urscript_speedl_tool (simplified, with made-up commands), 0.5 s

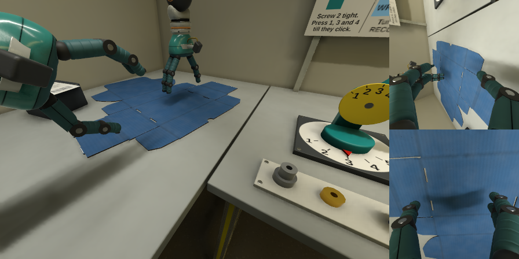R -39 163 524, 1 100 -1, -70 0 -72, 126, tips 0 -75 145, 12 74 146, -12 74 146. L -121 96 232, 53 58 62, -37 82 -44, 87, tips 0 53 146, 12 -52 147, -12 -52 147. Base. Head -46 35. Camera 1043, 0 57 82, 100 0 0

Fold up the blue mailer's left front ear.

right: speedl(in_tool([0.000, 0.000, 0.084, 0.00, 0.00, -0.01]), a=5)
right: rq_move(0)
right: set_thumb([0.000, 0.000, 0.000])
right: set_index([0.000, 0.000, 0.000])
right: set_middle([0.000, 0.000, 0.000])
left: speedl(in_tool([0.000, 0.000, 0.000, 0.00, 0.00, 0.00]), a=5)
left: rq_move(78)
left: set_thumb([0.000, 0.000, 0.000])
left: set_index([0.000, 0.000, 0.000])
left: set_middle([0.000, 0.000, 0.000])
set_base([0.000, 0.000, 0.000])
set_head([0.00, 0.00])
